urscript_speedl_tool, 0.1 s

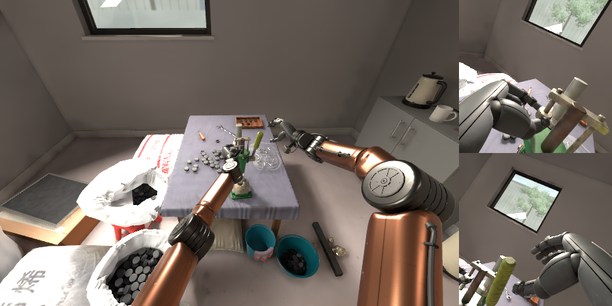R 171 418 671, -54 64 54, -10 -69 72, 50, tips 12 8 105, 18 71 105, 3 71 105, -10 72 102. L 28 550 755, 54 23 81, 83 0 -56, 5, tips 12 -27 104, 13 -53 104, 6 -36 55, -8 -34 50. Camera 881, 0 61 79, 100 0 0

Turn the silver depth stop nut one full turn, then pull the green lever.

speedl(in_tool([0.003, 0.000, 0.001, 0.00, 0.00, 0.00]), a=5) # right
rq_move(95) # right
set_thumb([0.000, 0.000, 0.000]) # right
set_index([0.000, 0.000, 0.000]) # right
set_middle([0.000, 0.000, 0.000]) # right
set_ring([0.000, 0.000, 0.000]) # right
speedl(in_tool([-0.002, -0.003, 0.014, -0.65, 0.00, 0.15]), a=5) # left
rq_move(255) # left
set_thumb([-0.004, 0.011, 0.010]) # left
set_index([-0.005, -0.014, 0.010]) # left
set_middle([0.000, -0.005, -0.011]) # left
set_ring([0.000, -0.005, -0.012]) # left
